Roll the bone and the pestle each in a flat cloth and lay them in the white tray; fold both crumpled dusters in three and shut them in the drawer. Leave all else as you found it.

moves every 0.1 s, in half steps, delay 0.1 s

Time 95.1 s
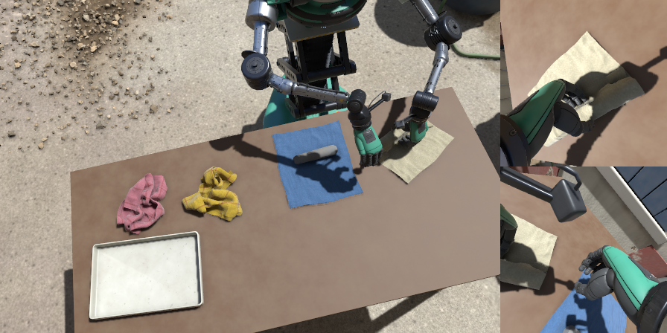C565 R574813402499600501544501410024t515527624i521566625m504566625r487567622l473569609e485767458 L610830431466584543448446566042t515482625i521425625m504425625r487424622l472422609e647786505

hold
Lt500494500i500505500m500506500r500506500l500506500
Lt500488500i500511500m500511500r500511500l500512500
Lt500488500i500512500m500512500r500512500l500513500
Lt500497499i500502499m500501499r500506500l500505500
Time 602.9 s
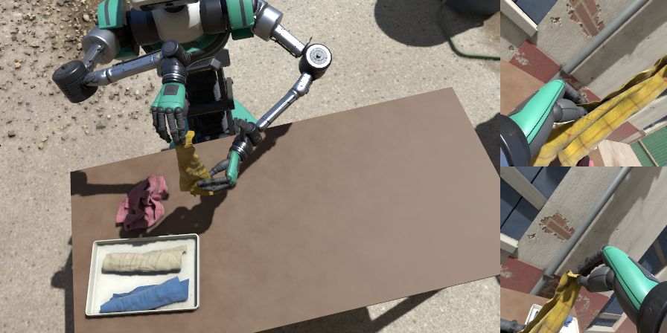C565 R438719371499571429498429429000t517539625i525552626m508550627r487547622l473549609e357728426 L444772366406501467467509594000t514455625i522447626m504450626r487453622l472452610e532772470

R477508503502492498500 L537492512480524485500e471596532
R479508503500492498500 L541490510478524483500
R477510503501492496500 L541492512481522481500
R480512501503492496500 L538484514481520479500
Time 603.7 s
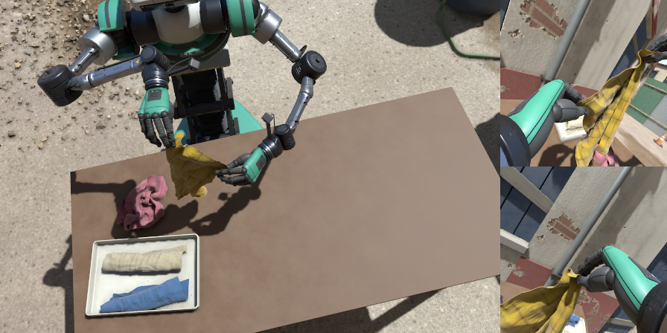C565 R430724372511572432503431427000t517539625i525552626m508550627r487547622l473549609e343734428 L458768372404526491501537593000t514454625i521447626m504450626r487453622l472452610e528789476

R483518504501490496500 L530478515487506468500
R485520504501490496500 L528476516487502468500
R487522504502492498500 L526474516487498466500
R487522506502492498500 L524474516489492466500
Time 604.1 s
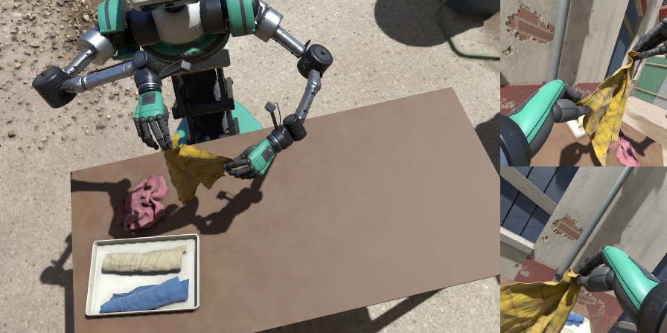C565 R427728373517573433506432427000t517539625i525552626m508550627r487547622l473549609e337738429 L465765375412546491514544589000t514454625i522447626m504450626r487453622l472452610e533781477

R489522504503492496500e470514512 L522474517491488468500
R491524505501492496500e472512512 L520474517489484468500e532448527
R491524505501492496500 L518472517489484468500e528448527
R491524505503492496500 L518472517488482470500
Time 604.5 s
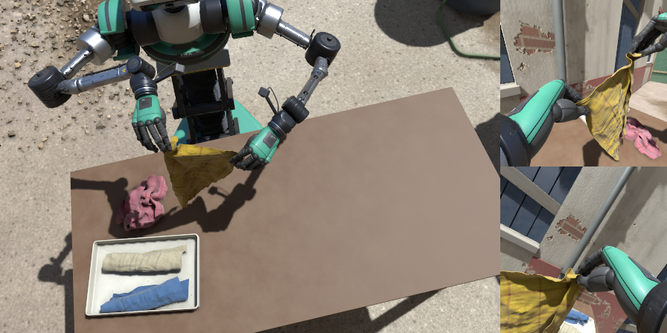C565 R425733374522573435509432427000t517539625i525552626m508550627r487547622l473549609e331741431 L470761377426564479516547587000t514454625i522447626m504450626r487453622l472452610e539772481

R493522505502492498500 L516474517490482472500
R495524505502492498500 L514476516490478474500
R497524506500492498500 L510476514489476476500
R499524504501492496500 L508478513487472480500i497522490
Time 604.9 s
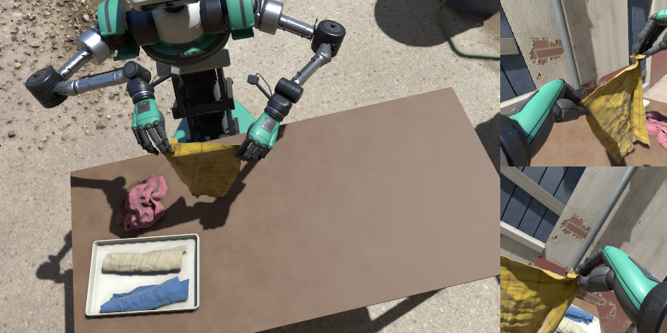C565 R424738375527573438511433426000t517539625i525552626m508550627r487547622l473549609e327744434 L473756380443574465513550585000t514454625i522447627m504450626r487453622l472452610e543764486

R499524504503492496500 L506476513485472481500
R501524504503494496500 L506478515484470483500
R501522506502494498500 L506476513486470484500
R501522504500494498500 L506478513486470484500
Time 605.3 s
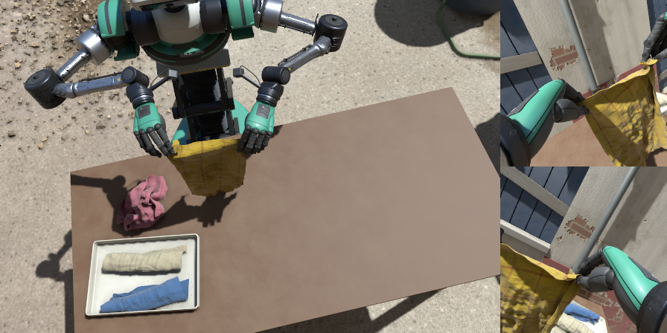C565 R424743376532573440513434426000t517539625i525552626m508550627r487547622l473549609e324747435 L475752382462576447503558582000t515454625i523447627m504450626r487453622l472452610e545761489

R499520504500494498500 L506478511486472486500
R499518504500494498500 L505482509488476488500
R500514502 L503488507491484491500
R502508500 L501492504495490493500
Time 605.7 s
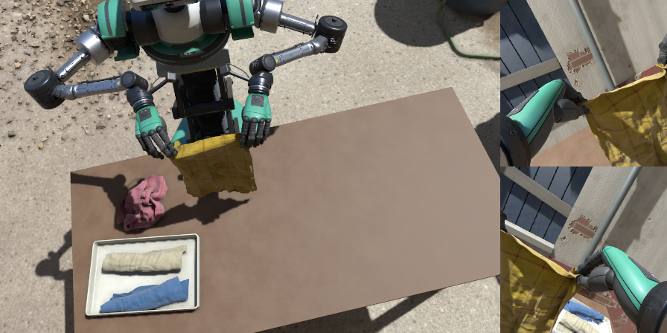C565 R424747377535573441516434427000t517539625i525552626m508550627r487547622l473549609e322750437 L477747384479573435494565576000t515454625i523447627m504450626r487453622l472452610e544761488

R502504500500498500500 L502496502
hold
hold
R500498502
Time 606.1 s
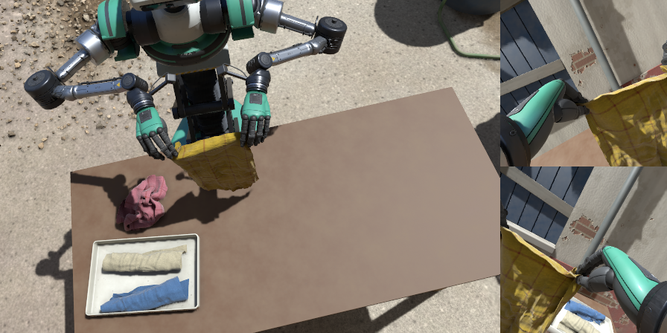C565 R425748377536573442516434427000t517539625i525552626m508550627r487547622l473549609e321750437 L478747384483573434493566575000t515454625i523447627m504450626r487453622l472452610e544761487

hold
L500500500500498500500
hold
hold
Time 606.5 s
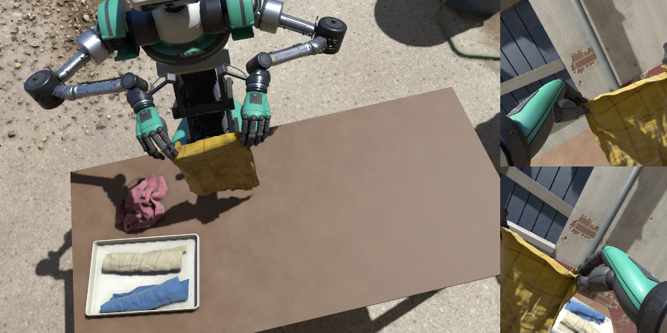C565 R425748377536573442516434427000t517539625i525552626m508550627r487547622l473549609e321750437 L478747384483573434493566575000t515454625i523447627m504450626r487453622l472452610e544761487

hold
hold
hold
hold
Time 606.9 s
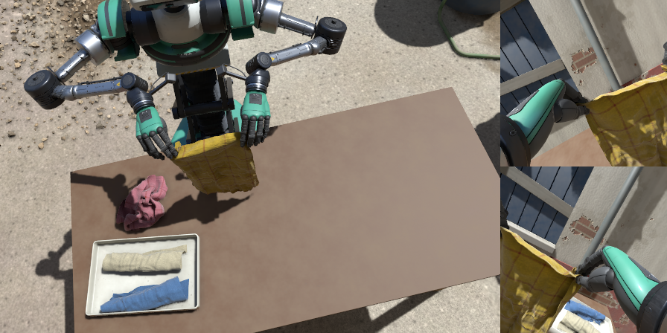C565 R425748377536573442516434427000t517539625i525552626m508550627r487547622l473549609e321750437 L478747384483573434492566575000t515454625i523447627m504450626r487453622l472452610e544761486

hold
hold
hold
hold
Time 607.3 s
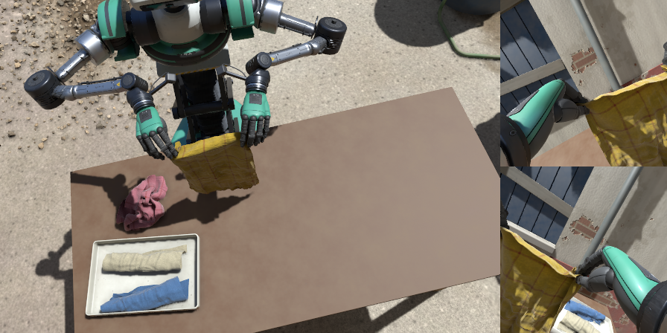C565 R425748377536573442516434427000t517539625i525552626m508550627r487547622l473549609e321750437 L478747384483573434493566575000t515454625i523447627m504450626r487453622l472452610e544761486

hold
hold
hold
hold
